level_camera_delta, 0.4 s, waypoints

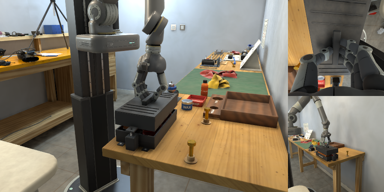R 23 287 905, -7 100 0, -92 -6 39, 16, tips 0 -21 174, 30 19 179, 0 18 178, -30 18 178. Base. Camera 440, 0 30 95, 100 0 0

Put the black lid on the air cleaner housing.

R500513499500500500485t500525489i500484494m500484494r500485495 B500500500
